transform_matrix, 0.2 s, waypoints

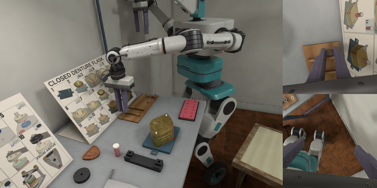R 310 -231 336, 0 0 -100, 0 -100 0, 128. L 612 155 56, 1 0 -100, 64 -76 1, 19. Base. Camera 786 852 497, -32 -83 -46, -91 41 -9
right matrix: 1.000 0.000 0.000 0.310 0.000 -1.000 0.000 -0.231 0.000 0.000 -1.000 0.336; gripper: 0.128
left matrix: 0.764 0.645 0.007 0.612 0.645 -0.764 -0.004 0.155 0.003 0.008 -1.000 0.056; gripper: 0.019
base: 0.000 0.000 0.000

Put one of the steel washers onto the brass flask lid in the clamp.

right matrix: 1.000 0.000 0.000 0.310 0.000 -1.000 0.000 -0.230 0.000 0.000 -1.000 0.336
left matrix: 0.758 0.652 0.004 0.606 0.652 -0.758 -0.003 0.189 0.001 0.005 -1.000 0.089; gripper: 0.000
